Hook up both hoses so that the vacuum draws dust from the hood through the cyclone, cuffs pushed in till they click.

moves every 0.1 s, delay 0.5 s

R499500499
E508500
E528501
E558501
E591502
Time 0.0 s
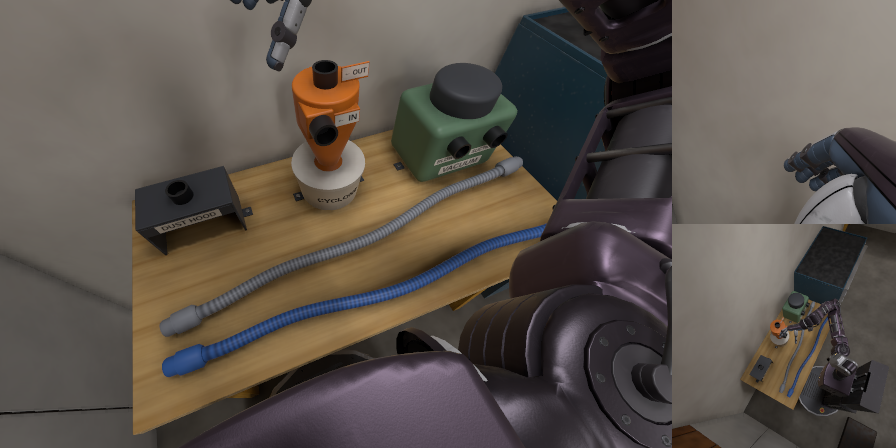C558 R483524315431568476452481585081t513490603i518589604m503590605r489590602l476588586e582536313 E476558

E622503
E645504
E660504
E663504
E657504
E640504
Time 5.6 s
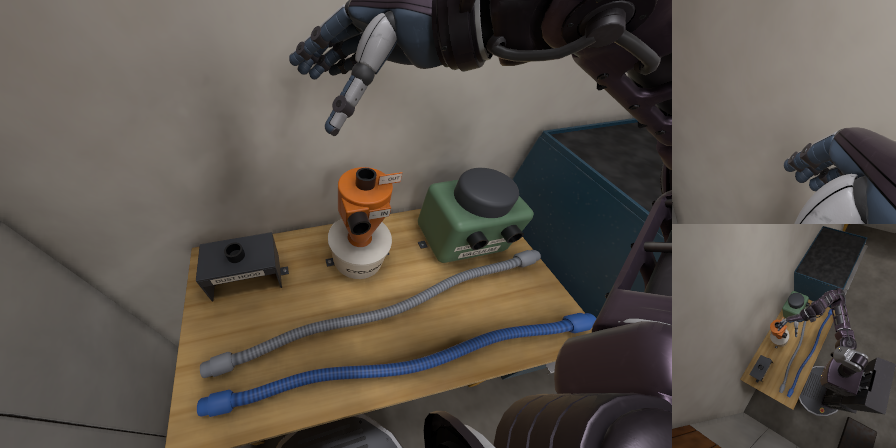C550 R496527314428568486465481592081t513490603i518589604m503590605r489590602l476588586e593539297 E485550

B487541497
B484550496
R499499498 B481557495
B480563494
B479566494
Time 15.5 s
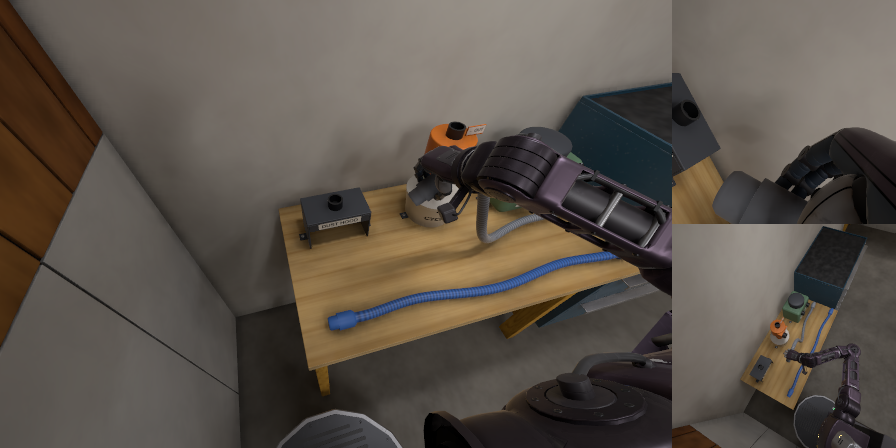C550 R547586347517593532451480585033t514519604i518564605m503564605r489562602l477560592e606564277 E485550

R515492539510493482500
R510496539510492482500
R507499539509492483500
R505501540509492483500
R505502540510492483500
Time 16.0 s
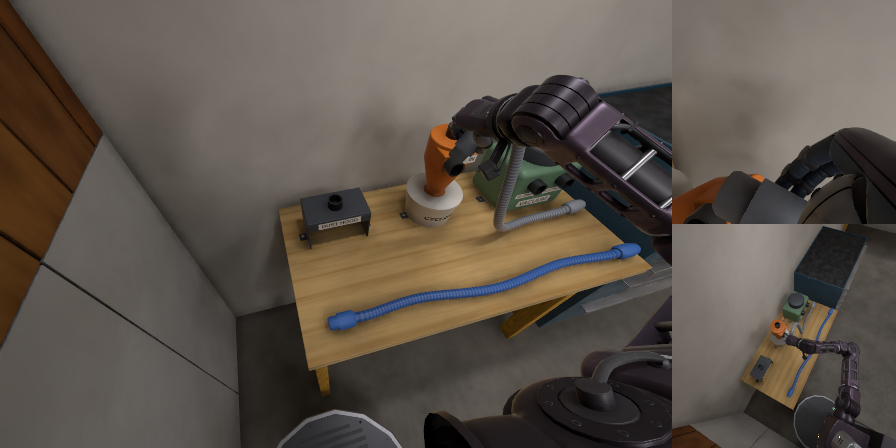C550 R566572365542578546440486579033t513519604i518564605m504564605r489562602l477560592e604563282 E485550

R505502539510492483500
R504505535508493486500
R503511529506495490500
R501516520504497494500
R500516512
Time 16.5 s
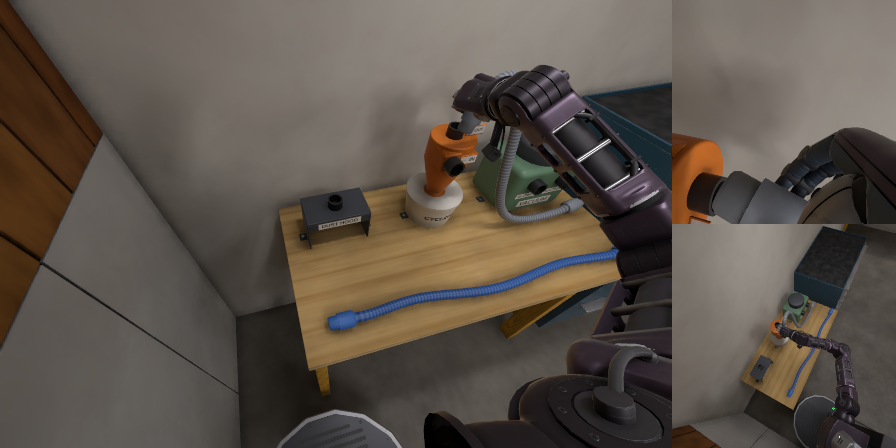C550 R571570384553559561428493569033t513519604i518564605m504564605r489562602l477560592e598568289 E485550

R499511506
R499505502
Rt500534486
hold
hold
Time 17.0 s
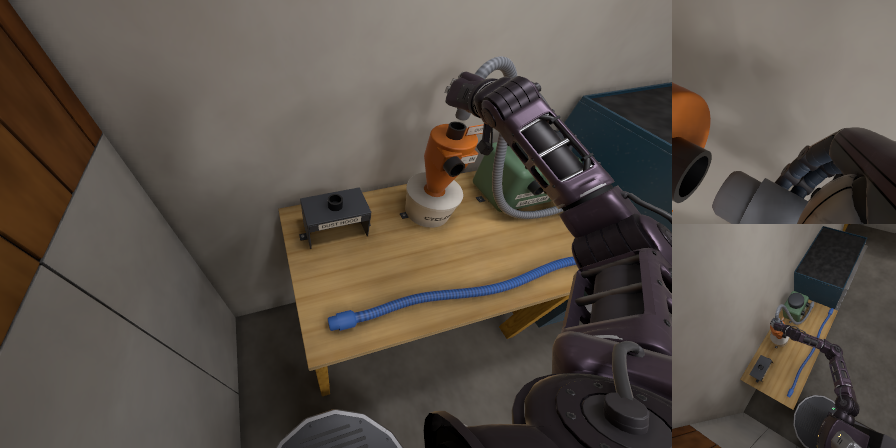C550 R574574401557540572421501562033t513519604i518564605m504564605r489562602l477560592e591571296 E485550

hold
hold
R499498498
hold
hold
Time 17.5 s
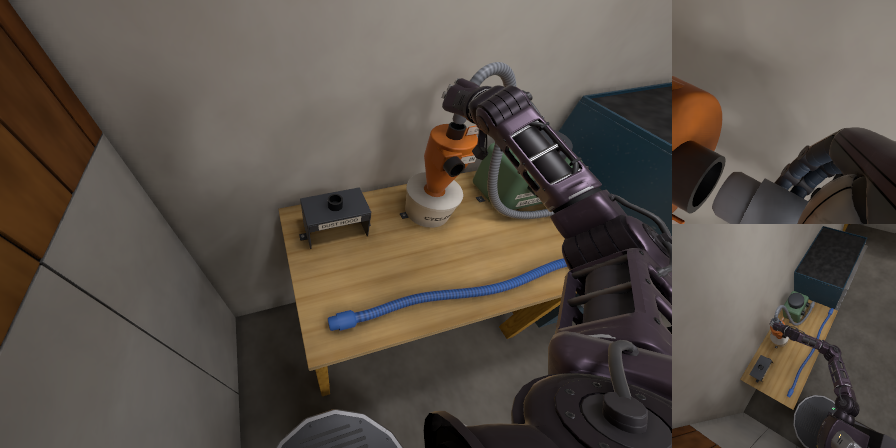C550 R574577403557539573421501561033t513519604i518564605m504564605r489562602l477560592e589573297 E485550

hold
R499502498500500499500
R499504497501500498500
R499506498
R500505499500500498500
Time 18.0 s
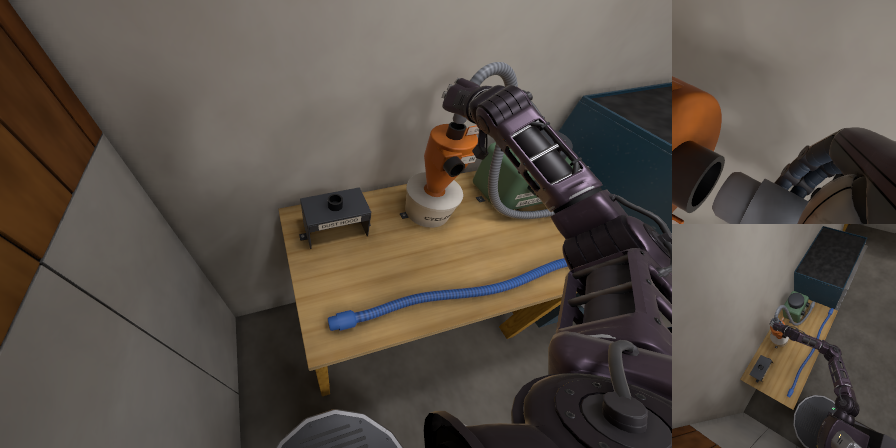C550 R574577403557539573421501561033t513519604i518564605m504564605r489562602l477560592e590573296 E485550

R499507499500500499500
R499509498
R499507498
hold
hold
hold
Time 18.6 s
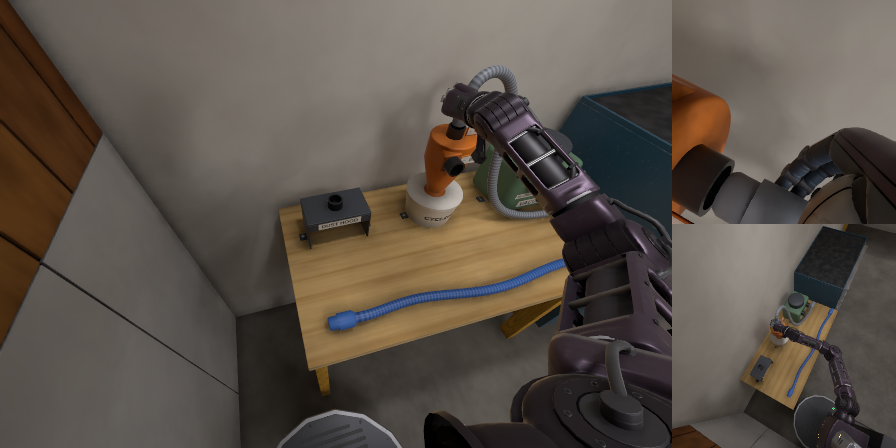C550 R574579402557538573421502561033t513519604i518564605m504564605r489562602l477560592e590574296 E485550

R499504499
R499510499t504545476i499471491m500486496r501492498
R499516499t505547472i499470489m500485495
R499517499i499469489
R499516499
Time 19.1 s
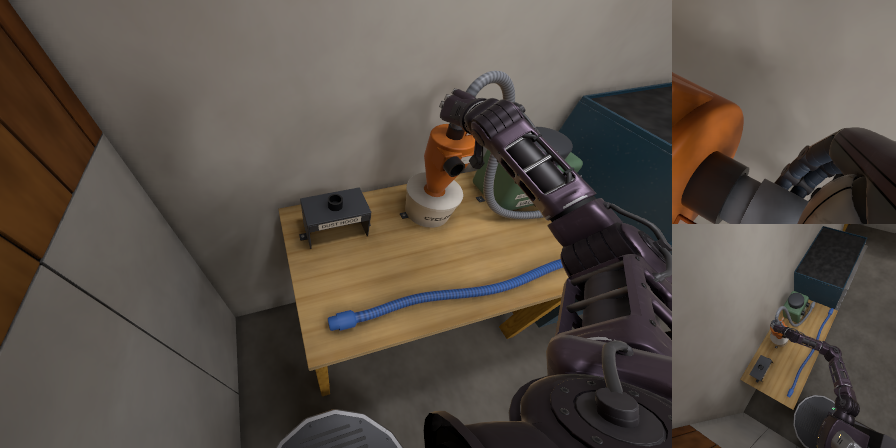C550 R574582402558537573421502561033t513519604i518564605m504564605r489562602l477560592e590575295 E485550

R499518499
R500518500
Rt512547472i505470490m502484495r501491498
hold
hold
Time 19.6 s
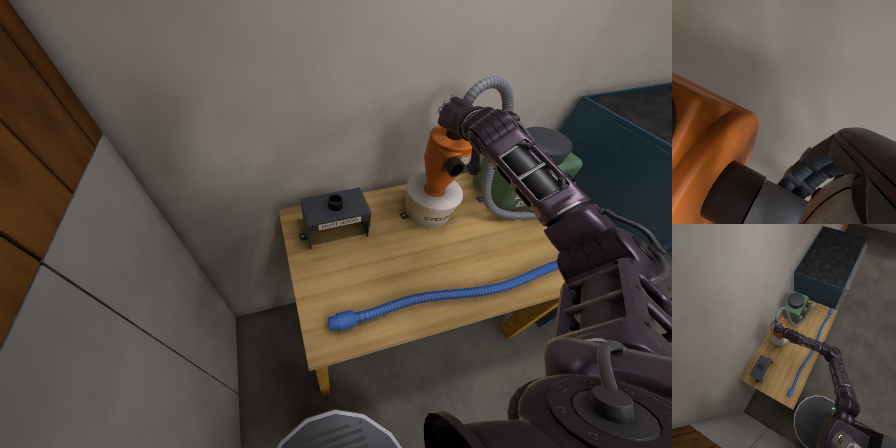C550 R574586403558536573421501561032t510519604i513564605m502564605r488563602l477560592e589578295 E485550

Rt514549470i500466488m502481495r501491498l500496500
R500510500497500500500t512545475i499470490m502483495r501493499l500498500
R500503499499500500500t508525493i500486498m501495499r501501500l499507501
R499499499t507494501i501505500m501508500r501509500l500515500
Rt506483501i501512500m501512500r501512499l500517499
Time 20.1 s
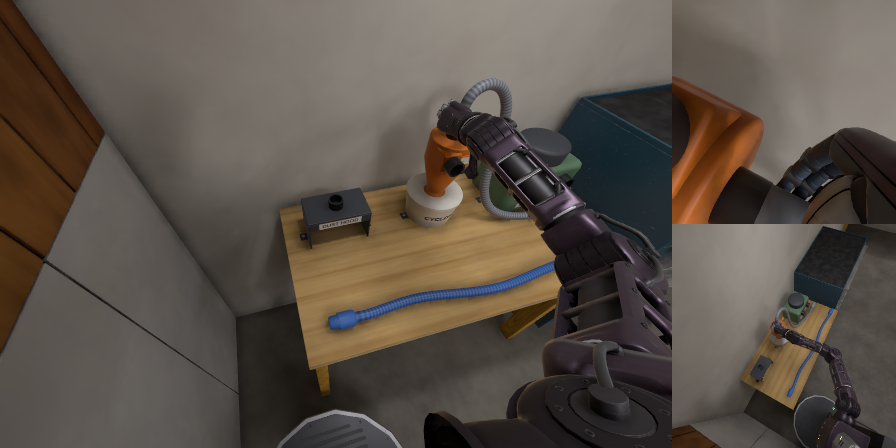C550 R575587403557535574421500561032t506520604i518564605m502564605r488564603l477560592e590578295 E485550

R495497494t506480500i501513499m501512499r500510499l501510498
R488492485t502486500i501509500m501506500l501505498
R480489472500500501500t500496500i500502500
R472491462498500504500i500499500
R470500457496501509500m500499500
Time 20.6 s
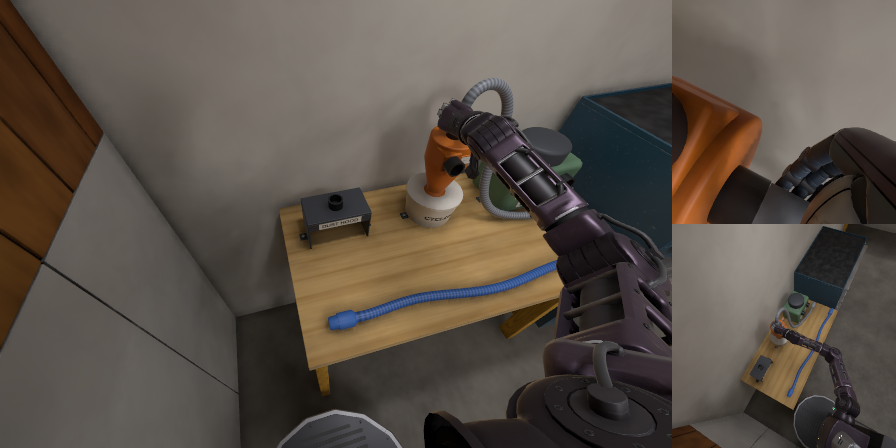C550 R574587402557536574421500561035t508519604i517566606m502567605r489568603l476567593e590578294 E485550

R472512458494503514500
R476522459492504517500
R477525461491504518500
R478526462491504518500
R478526462491504519500
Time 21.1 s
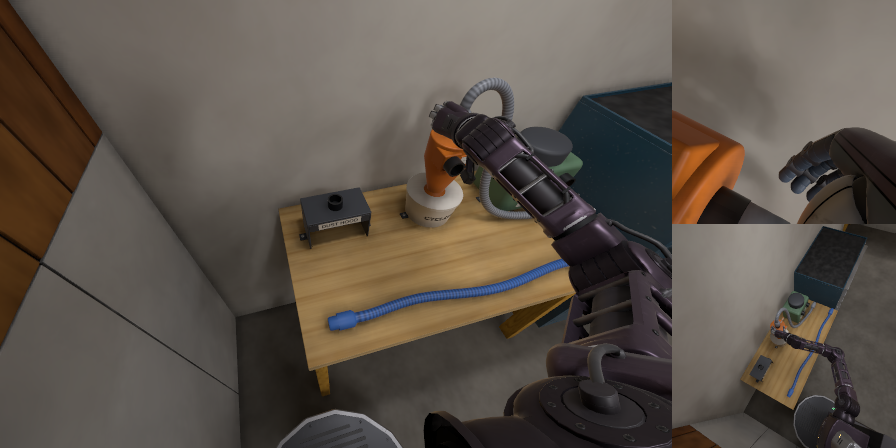C550 R567584393556538573421499561063t513501605i517577605m504577605r489577602l478576591e593578290 E485550

R478526462491503519500
R478526462490503519500
R478526462490504518500
R478527462491504518500
R478527462491504518500
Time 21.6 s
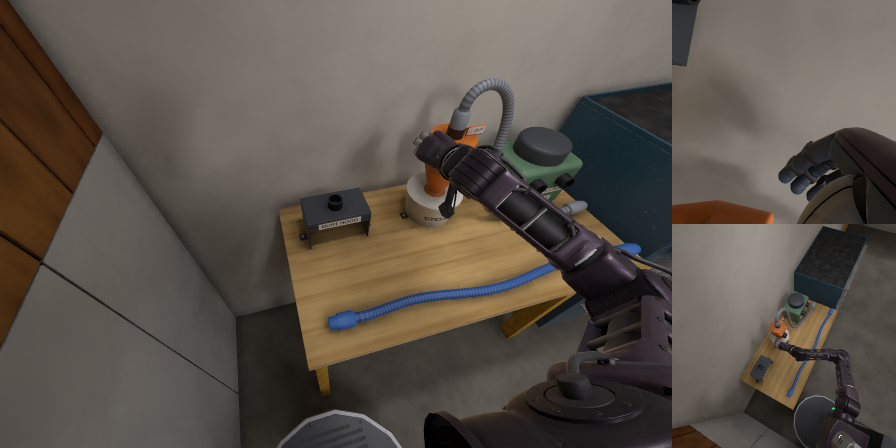C550 R554596371545563563427485567062t513502605i517577605m504577605r489577602l478576591e597584280 E485550

R479527462491503518500
R479526462491503518500
R479527463491504518500
R479527463491504519500
R479528463491504518500
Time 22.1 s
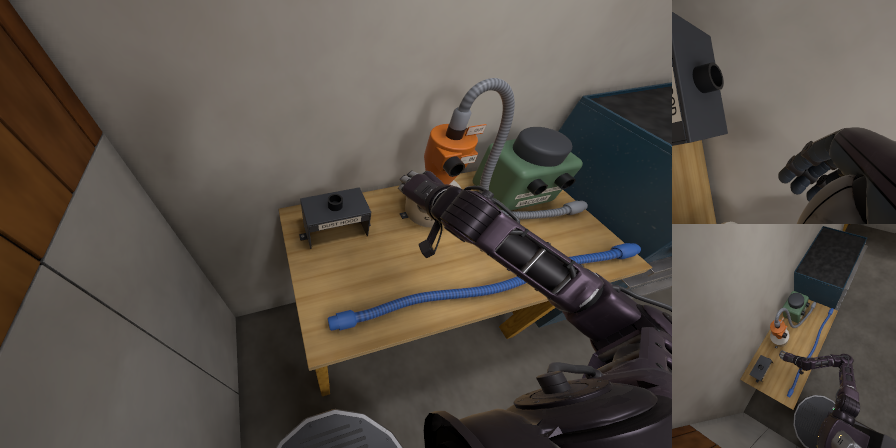C550 R544608353527582551437475574062t513502605i517577605m504577605r489577602l478576591e597590272 E485550

R478528463491503518500
R478529464491503518500
R478530467491503518500
R477531468491504518500
R477531473492504518500
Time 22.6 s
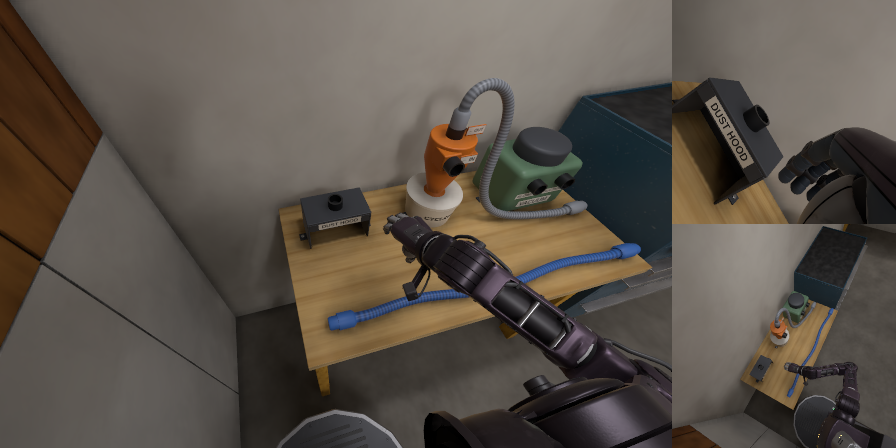C550 R532623333499594535453469582062t513502605i517577605m504577605r489577602l478576591e594602254 E485550

R478531477492503517500
R482527483493502514500
R487519488495502510500
R491511494
R495504497499501502500
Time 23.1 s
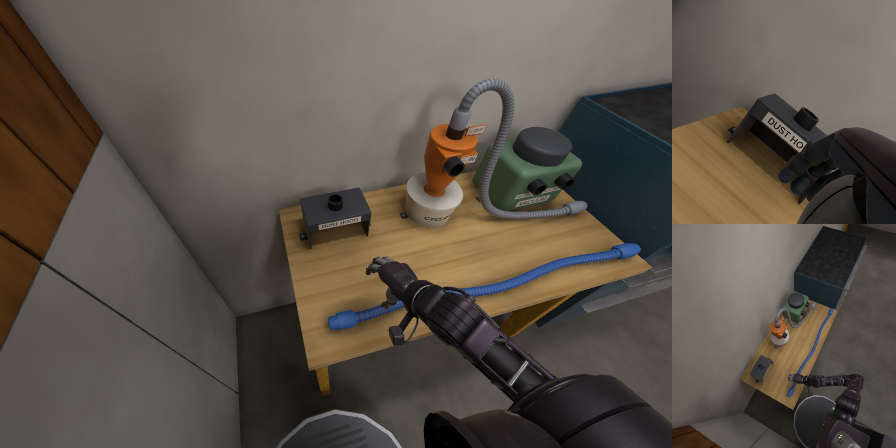C550 R521638315471593522468469590062t513502605i518577605m504577605r489577602l478576591e586610235 E485550

R498501500
hold
hold
hold
hold
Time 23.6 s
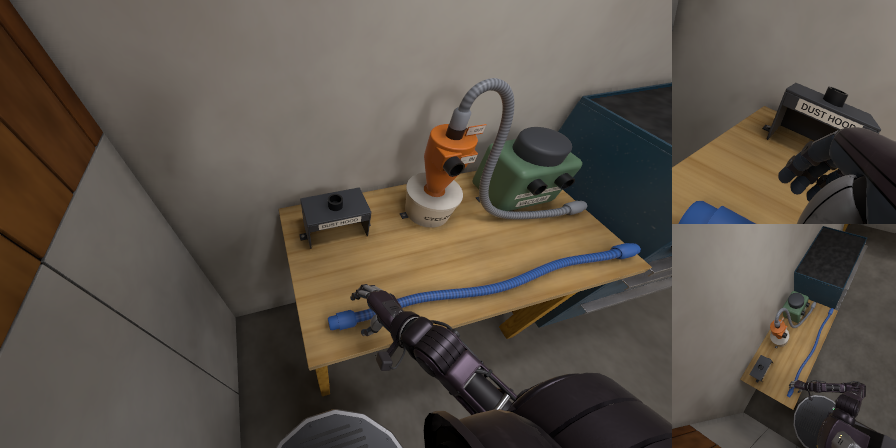C550 R513647309455588515476472593062t513502605i518577605m504577605r489577602l478576591e582612229 E485550

R499501501
R499501502
hold
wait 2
R496507501t500502500i500498500m500499500r500499500l499501500
R492515503t500509500i500495500m500497500r500497500l499500500
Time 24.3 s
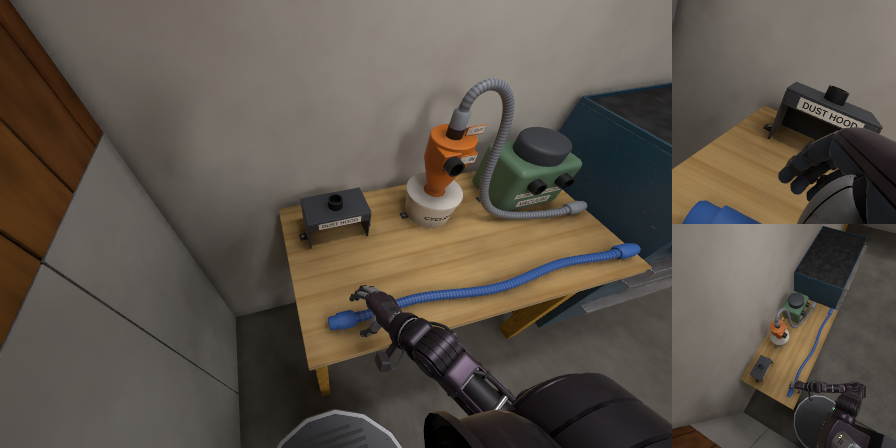C550 R513648309455588515477472593062t513502605i518577605m504577605r489577602l478576591e582612229 E485550

R488522504t500502500i500498500m500499500
R487524504499499500500t500509500i500494500m500496500l500499500
R488523504t500498500i500501500m500499500
R490519503t500502499i500495500m500495500r500493500l500495501
R493513502t500509499i500488500m500488500r500487500l500487500
R495507501i500488500m500488500r500488500l500488500
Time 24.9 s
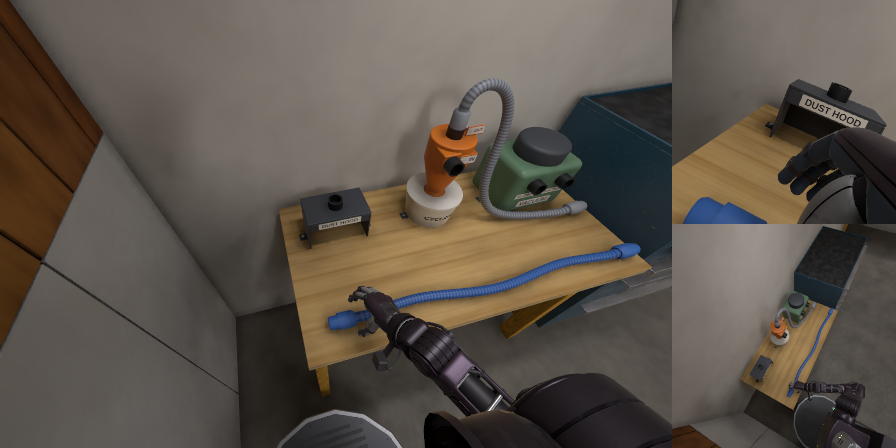C550 R512650310455588515477472593058t513505605i517574605m504575605r489576602l477576591e580614230 E485550

R498503501t500511500i500488500m500488500r500488500l500490500
Rt500502500i500498500m499500500r500494500
R499501500t501512498i500494498m500499499
Rt502522495i500489497m500496498
Rt502525494i500487497m500494498r501497499
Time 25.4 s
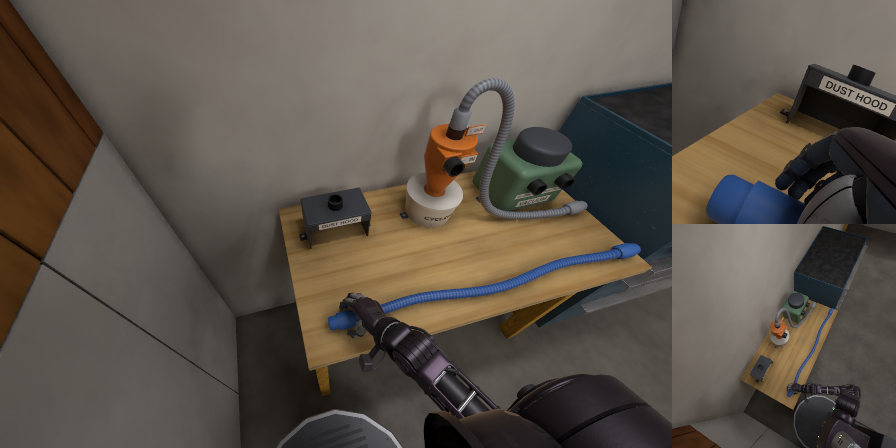C550 R507661311455588514476473593039t513513604i517564606m504565605r489565602l477566592e574618232 E485550

Rt501525493i499484496m500492498l500498500
Ri499483496m500491498l500497500
R499496499501500499500t503536485i499477493m500488496r500496499
R499488498504499495500t504542480i499473491m501486496r500495499
R499477497507497491500t505544478i499472490m501485495l500499500
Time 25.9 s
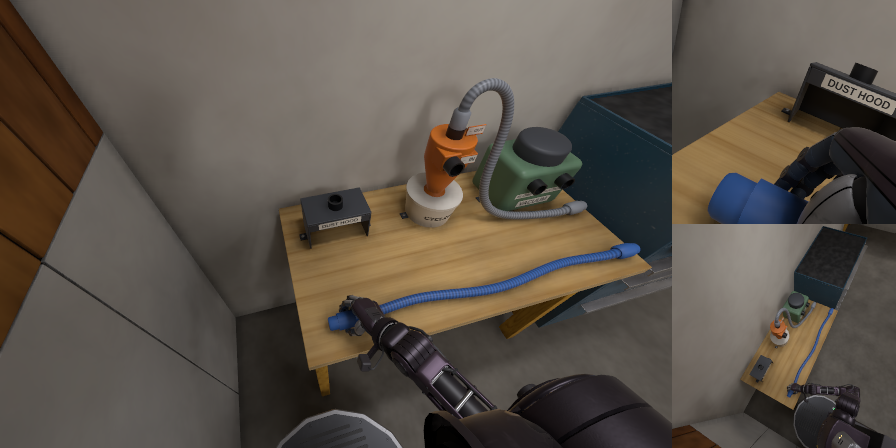C550 R507661311455588514476473593034t513516604i518562605m503563605r489558602l477559592e574618232 E485550

R499469496509496487500i500471490r501495499
R498464502510495484500r501495499
R496464512511494483500e501504519
R494465523511494483500t501542478i503469489e500505534
R494466530510494484500e498505542
